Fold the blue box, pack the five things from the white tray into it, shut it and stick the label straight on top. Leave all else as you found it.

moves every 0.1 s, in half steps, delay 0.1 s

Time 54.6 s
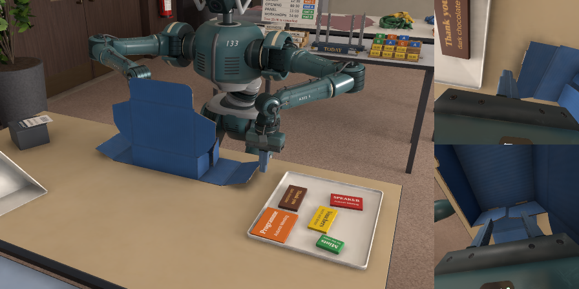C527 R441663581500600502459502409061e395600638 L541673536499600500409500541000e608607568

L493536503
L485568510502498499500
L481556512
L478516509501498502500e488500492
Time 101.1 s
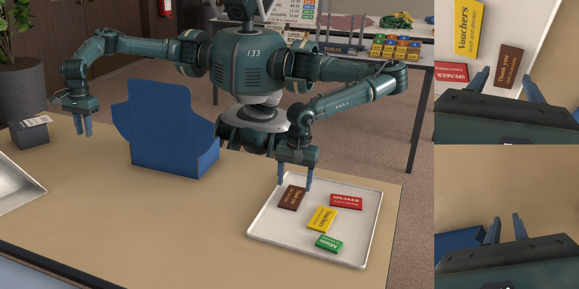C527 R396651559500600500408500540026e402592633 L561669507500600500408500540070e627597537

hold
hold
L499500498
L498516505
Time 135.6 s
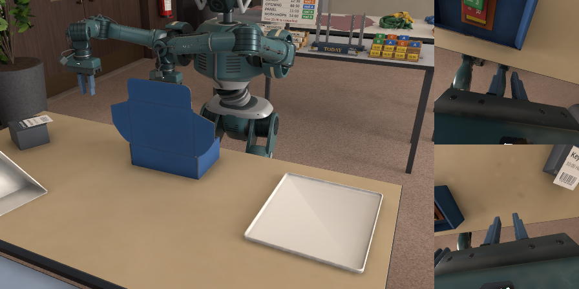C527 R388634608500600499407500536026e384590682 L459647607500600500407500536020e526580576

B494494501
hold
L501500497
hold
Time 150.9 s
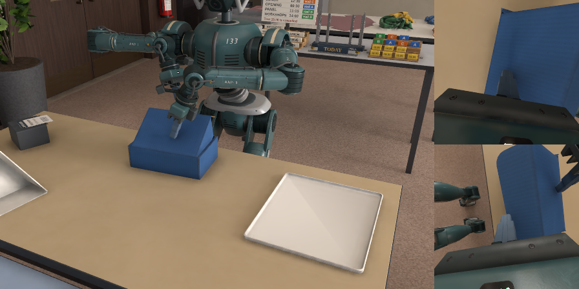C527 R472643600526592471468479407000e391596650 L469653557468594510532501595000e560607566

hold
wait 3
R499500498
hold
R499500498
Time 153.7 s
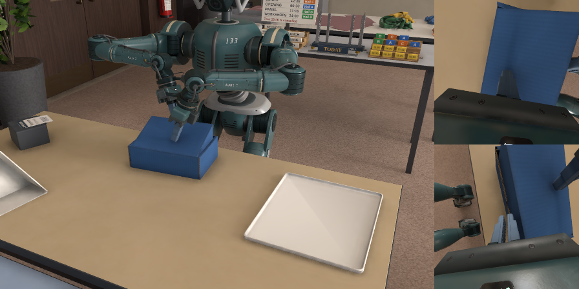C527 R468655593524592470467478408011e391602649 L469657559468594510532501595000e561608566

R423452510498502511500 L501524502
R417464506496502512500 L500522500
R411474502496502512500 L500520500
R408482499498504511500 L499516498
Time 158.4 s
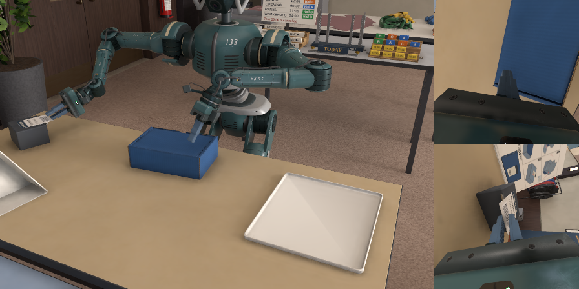C527 R342662621426534441474406478008e387610720 L483654551457587477530538588000e582606568

hold
R501506502
R507498506503500497500
R513488512
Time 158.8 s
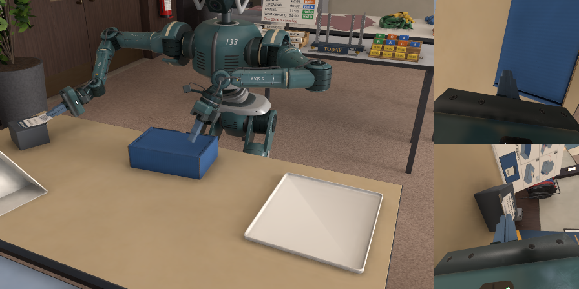C527 R341661621426533441475405480000e387610720 L483654551457587477530538588000e582606568

R525476520
R528466523
R531456525e524504545 Le499500498
R529440521e527506548
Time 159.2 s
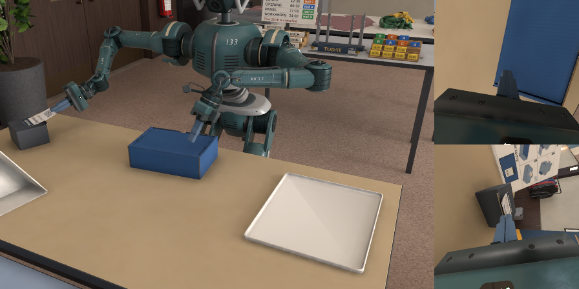C527 R346656624426534442473406478000e389609726 L483654551457587477530538588000e582606568

R528412500500496500500e519504531
R531392480500490500500
R553390465500486500500
R579402461500486500500
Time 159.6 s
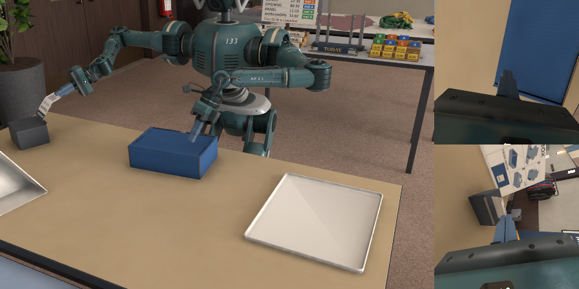C527 R352639625429534439474406478000e394610732 L483655551457587477530538588000e582605568

R596410459500488500500
R598414460500488500500
R600416459500488500500
R600416459500488500500
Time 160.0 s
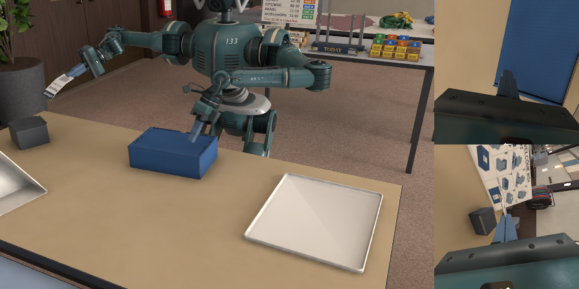C527 R371618616435535433476406475000e389608726 L483655551457587477530538588000e582605568

R602416459500486500500
R600418459497486499500e476454398
R602422459497488499500e484438391
R608432456500488500500e493432381
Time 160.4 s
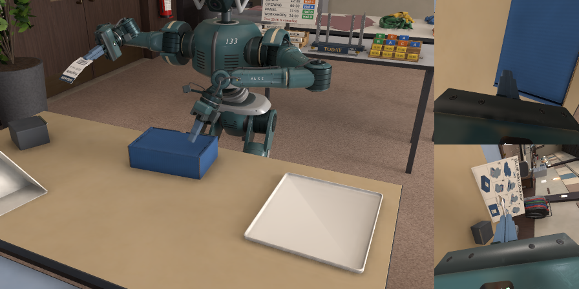C527 R392601608442535427479406473000e382602707 L483654551457587477530538588000e582605568

R614468452500488500500e505440374
R616508451500488500500e515450377
R611546453500486500500
R604572453500486500500
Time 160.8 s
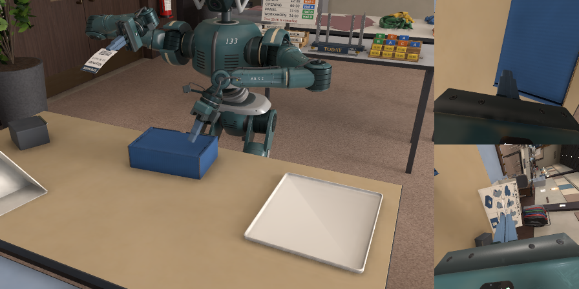C527 R416594598448535422481406471000e383589680 L483654551457587477530538588000e582605568

R599586456500486500500
R599588457498486501500
R598586460498488501500e556522384
R597586458499488498500e565528391
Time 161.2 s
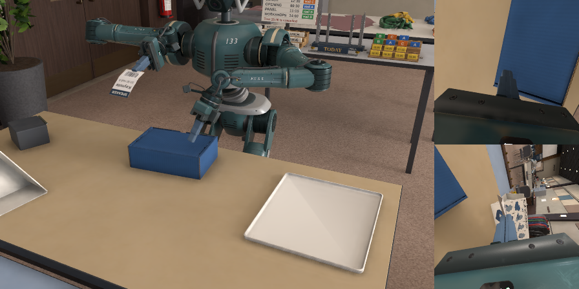C527 R438610588456534417485406469000e390590654 L483654551457587477530538588000e582605568

R597586458501486497500e568540403
R597588458502486499500e573546412
R596590461500486500500e578550423
R589584464500486500500e575550439
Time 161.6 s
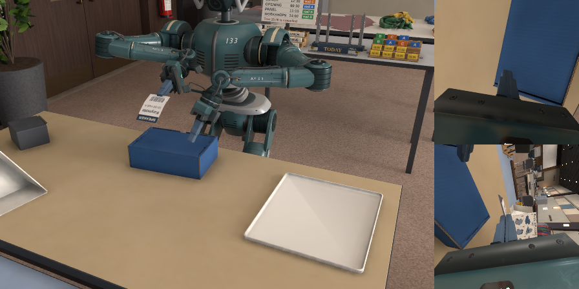C527 R459629579464535413487406468000e405597632 L483654551457587477530538588000e582605568

R553554477
R521520492
hold
hold
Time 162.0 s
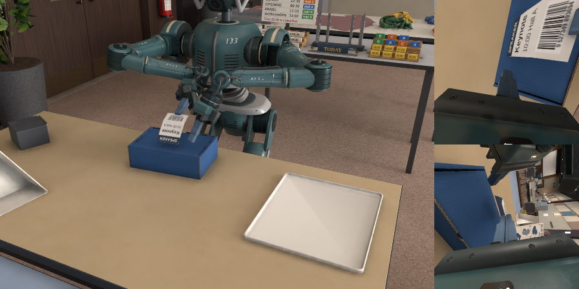C527 R471641574469534411489406468000e415605624 L483654551457587477530538588000e582605568

hold
hold
R493520498
R490540497
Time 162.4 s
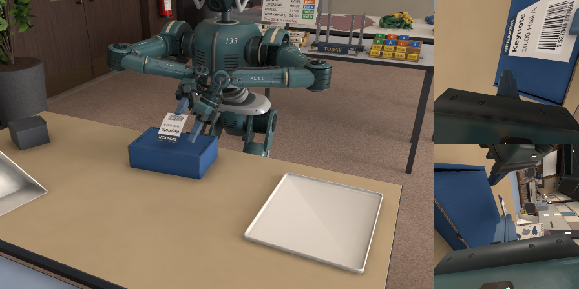C527 R471640574469535411489406467000e415604624 L483654551457587477530538588000e582605568

R494542500
R500534506 L492500501
R505530513 L448502509
R506530515 L403508516
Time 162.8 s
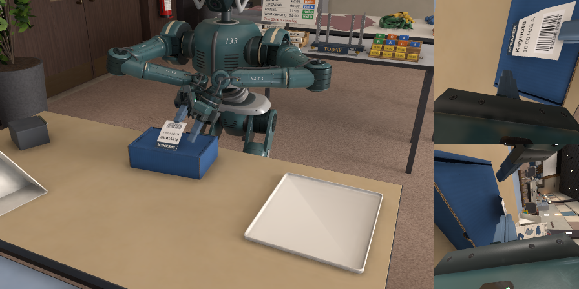C527 R469647574469535411489406467000e414609624 L483655551457587477530538588000e581605568

R503532514 L393518518
R502530512 L412526517501500502500
R502518506 L450528510
L484524502
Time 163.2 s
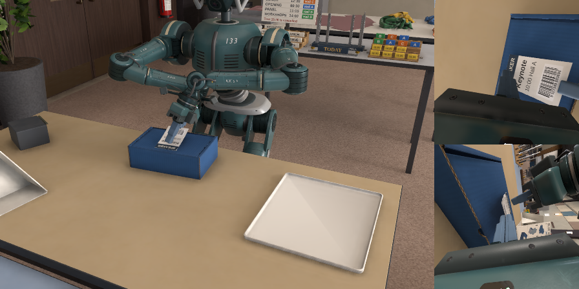C527 R470654576469535411489406467000e416614623 L465657554457587477530538587000e562608566

L499516498
R502500499500500500514 L502510499
Re505492496 L502510499
R501500502
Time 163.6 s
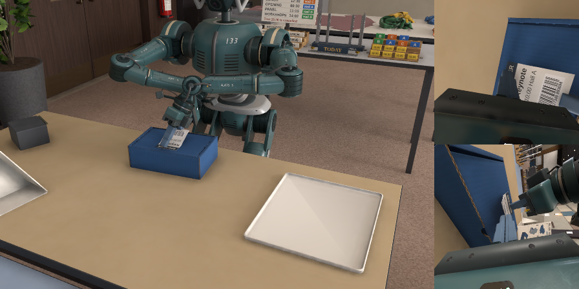C527 R471656577469535411489406467005e416614623 L461661555456587477530538587000e560609566

L502508499
R501498504
R505496519500494500500
R511498541500488500500
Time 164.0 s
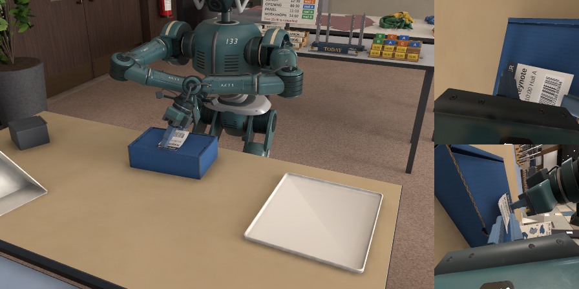C527 R471655577469535411489406467014e417613623 L461661555456587477530539587000e560610566

R501510559500482500500
R490526564500478500486
R478546549500478500500
R474558527500480500500e448526544
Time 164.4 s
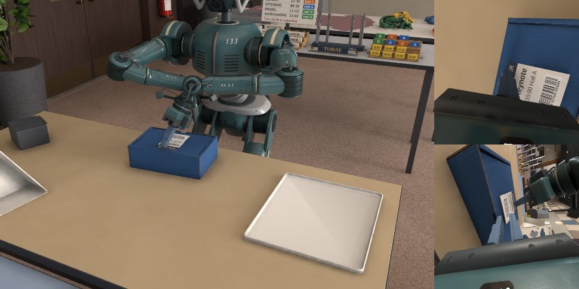C527 R472657587478535409492406466014e413614626 L461661555456587477530539587000e560610566

R481546505e457536540 L504508505
R488526492e479524523 L508508514
R496510491e490508508 L511508530
L515510544e506492500
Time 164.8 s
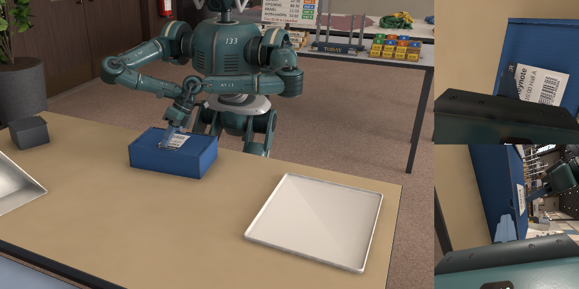C527 R467667591489535407496406466000e405619633 L461661555456586476529539587000e561609566

L516510554e506494500
L520512559
L521512560
R500500496500500500500 L521512560
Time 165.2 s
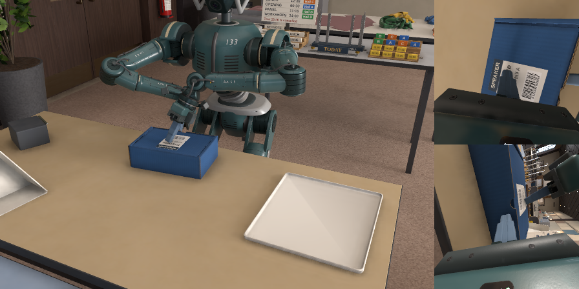C527 R467667591489534407496406466000e405620633 L464661564456586475529540587000e563608566

L519512559
L516508554
L512492538
R501496497 L513472517504500499540
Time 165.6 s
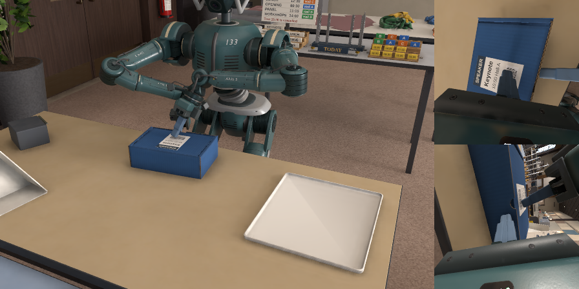C527 R467667591489534407496406466000e405620633 L468661575456586475529540587000e563609566

R505480502508510499500 L538456488502500499540
R511460506518520497510 L569454469502500499540
R513440499532524494500e520474479 L585454459500500500539e596472517
R507426484543522490527 L587454458
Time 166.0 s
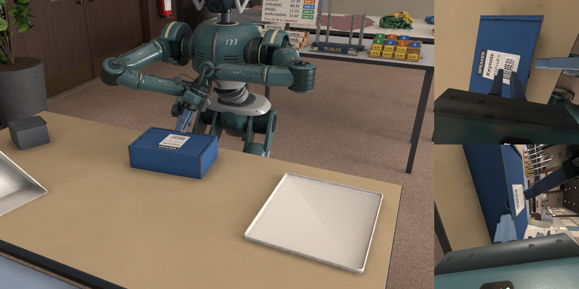C527 R468663591483540410492408461003e407620631 L476654574456587477529538588020e572605566

R488422464550512485500 L585454459499500498500
R470428449548502479531 L585456459
R442436445540496476500 L582454458
R422444447536492476500 L579456461
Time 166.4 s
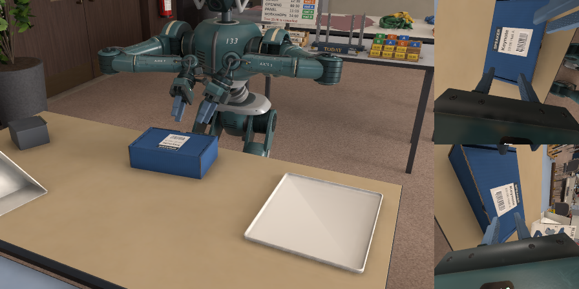C527 R466647585481569430479428434037e403609634 L494644565456587477529538588050e593601572

R405458459526490477500 L549474477
R404470473516490479500 L518492491
R437486488506494489500
hold
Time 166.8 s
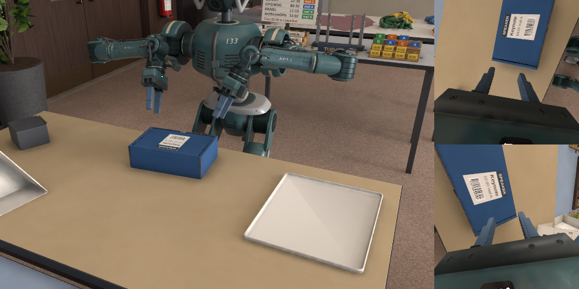C527 R448637576498583445473446420050e390605650 L505638560456587477530538588050e603601577

R500500500500500500500
R501502502500500500500
L498500501
hold
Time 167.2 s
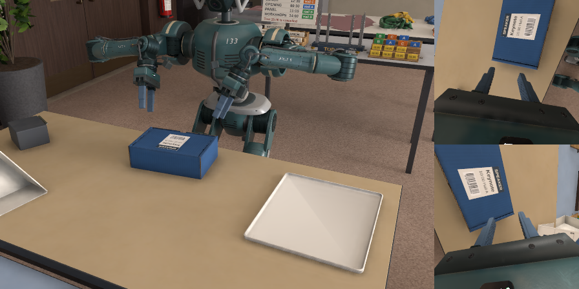C527 R445636575500584445472447420050e389606653 L505638560456587477529538588050e603600577

R502500499
hold
hold
hold
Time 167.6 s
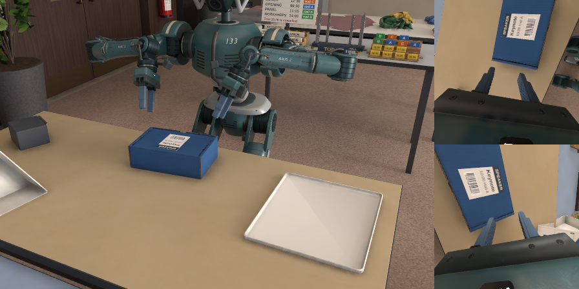C527 R445636576500584445473447420050e389606653 L505638560457587477529538588050e603600577

hold
hold
hold
hold
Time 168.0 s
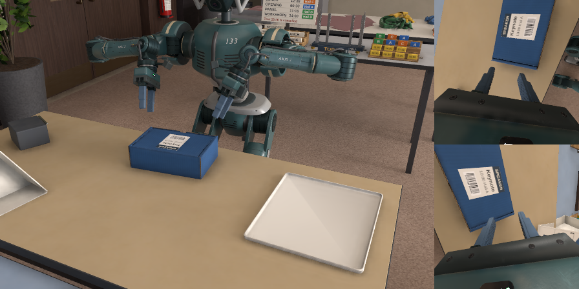C527 R445636576500584445473447420050e389606652 L505638560457587477529538588050e603600577

hold
hold
hold
hold
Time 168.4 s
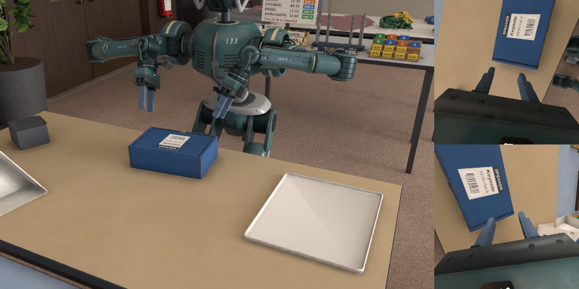C527 R445636576500584445473447420050e389606652 L505638560457587477529538588050e603600577

done
